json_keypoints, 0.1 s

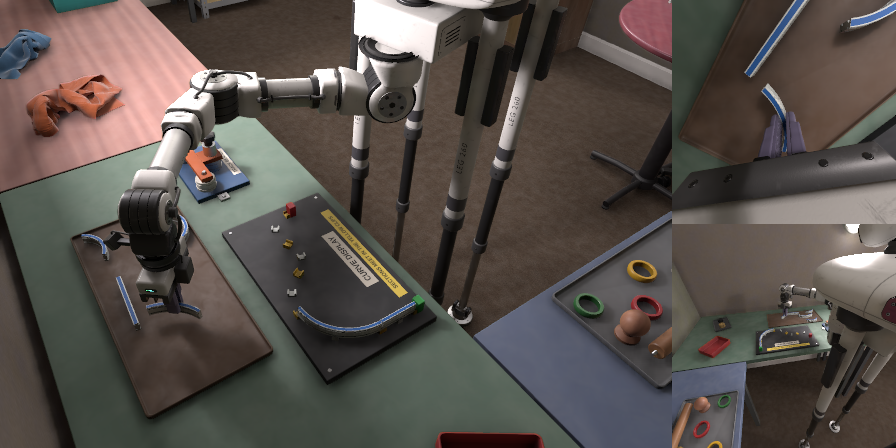R 826 -19 49, 0 -1 -100, -81 -58 0, 8. Base. Camera 1085 566 809, -55 -46 -70, -65 76 1
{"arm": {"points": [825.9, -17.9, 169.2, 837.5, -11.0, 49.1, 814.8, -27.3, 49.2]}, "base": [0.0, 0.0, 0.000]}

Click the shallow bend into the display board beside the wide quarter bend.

{"arm": {"points": [812.0, -9.7, 196.5, 819.3, -3.1, 76.4, 805.6, -18.3, 76.5]}, "base": [-0.3, 0.0, 0.000]}
